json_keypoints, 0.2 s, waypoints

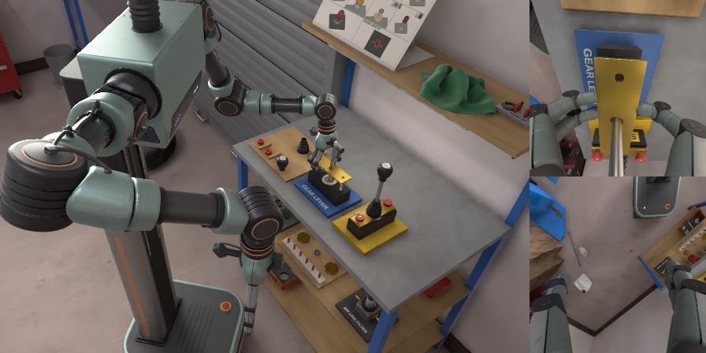R 394 -407 380, 0 0 -100, 0 100 0, 126, tips 0 -75 146, 12 74 147, -12 74 147. L 494 315 113, 13 -12 -98, 71 70 1, 42, tips 0 29 129, 12 -30 131, -12 -30 132. Base. Camera 495 -892 1152, -13 72 -68, 98 20 2
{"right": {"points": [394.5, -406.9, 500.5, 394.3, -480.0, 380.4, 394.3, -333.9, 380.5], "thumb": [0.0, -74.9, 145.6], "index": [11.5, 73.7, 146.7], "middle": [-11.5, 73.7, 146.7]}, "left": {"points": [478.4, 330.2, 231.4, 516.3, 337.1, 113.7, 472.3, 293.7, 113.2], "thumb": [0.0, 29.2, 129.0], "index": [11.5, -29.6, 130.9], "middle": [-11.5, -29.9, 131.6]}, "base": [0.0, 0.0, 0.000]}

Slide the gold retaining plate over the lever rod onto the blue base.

{"right": {"points": [394.6, -407.4, 500.2, 394.4, -480.5, 380.2, 394.4, -334.4, 380.2]}, "left": {"points": [478.1, 330.1, 216.5, 511.5, 332.2, 98.9, 477.9, 298.8, 98.3], "thumb": [0.0, 14.1, 121.4], "index": [11.5, -14.7, 126.7], "middle": [-11.5, -16.0, 126.3]}, "base": [-0.1, 0.1, 0.000]}
